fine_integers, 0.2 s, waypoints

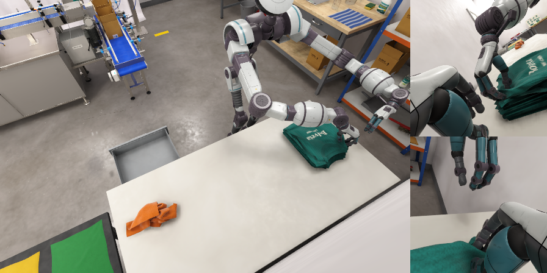R 833 150 887, 0 0 -100, 71 70 0, 13, tips 22 44 151, 30 76 153, 6 78 153. L 853 313 937, 16 -47 -87, -27 83 -49, 23, tips 22 -37 153, 30 -79 154, 6 -80 154. Base. Camera 1195 -943 2094, -54 23 -81, 44 89 -5
83265,15015,88741,-12084,-28966,20,1312,2186,4362,15106,2954,7611,15322,564,7818,15340,85264,31271,93718,-4641,29220,-7723,2257,2155,-3651,15300,2977,-7935,15444,597,-7961,15430,0,0,0

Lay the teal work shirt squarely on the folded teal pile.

83272,14967,88645,-12089,-28966,23,1910,2148,3894,15292,2954,7811,15422,564,7820,15418,85301,31271,93683,-4642,29221,-7725,2243,2156,-3579,15303,2980,-7940,15447,595,-7942,15422,8,0,0
